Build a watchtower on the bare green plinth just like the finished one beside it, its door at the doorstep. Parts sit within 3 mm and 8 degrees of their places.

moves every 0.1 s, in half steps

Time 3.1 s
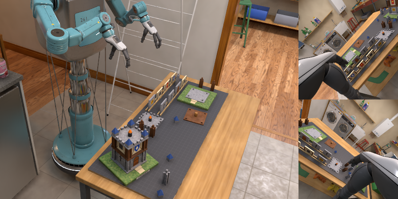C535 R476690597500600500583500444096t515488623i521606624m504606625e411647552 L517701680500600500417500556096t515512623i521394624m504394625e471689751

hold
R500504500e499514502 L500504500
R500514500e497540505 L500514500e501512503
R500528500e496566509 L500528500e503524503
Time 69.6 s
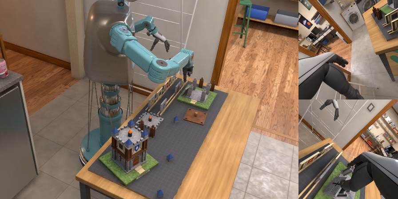C535 R575732635503600498546500589030t515527624i515600626m506544575e526677553 L538742747496600500401496491096t515512623i521394624m504394625e458725774

hold
Rt500502500
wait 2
Rt500501500
hold
Rt500498500
Rt501500499i500499500m500500499
Rt501504498i500495501m500500497
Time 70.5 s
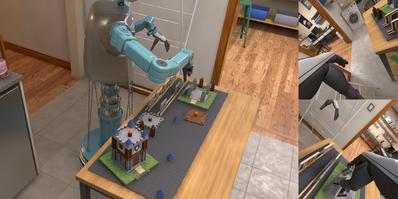C535 R575732635503600498546500589028t515528624i515598626m506544574e526677553 L538742747496600500401496491096t515512623i521394624m504394625e458725774

Rt500501500i500500499m500500499
Rt500498501i500503498m500500501
Ri500505498
Rt500500501i500505498
hold
Rt500502500i500506498
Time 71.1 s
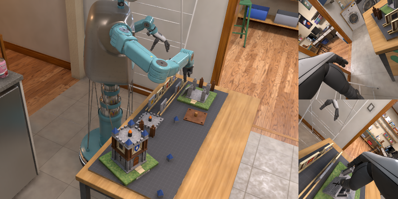C535 R575732635503600498546500589024t515529625i515593627m506544574e526677553 L538742747496600500401496491096t515512623i521394624m504394625e458725774

Rt500503500i500509498
Rt500503500
hold
Rt500502500
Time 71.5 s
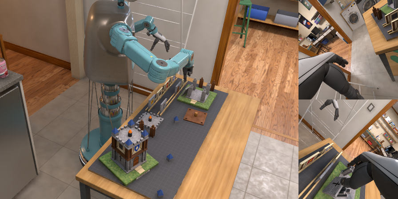C535 R575732635503600498546500589025t516532625i515601625m506544574e526677553 L538742747496600500401496491096t515512623i521394624m504394625e458725774

Rt500503500
hold
Rt500503500
hold
Rt499503500
hold
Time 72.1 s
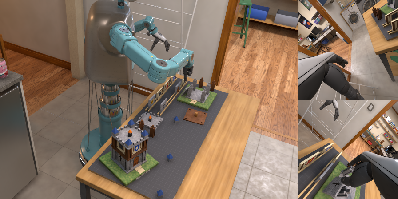C535 R575732635503600498546500589021t516536625i515601625m506544574e526677553 L538742747496600500401496491096t515512623i521394624m504394625e458725774

Rt500503500
Rt500503500
Rt500503500
Rt500503500
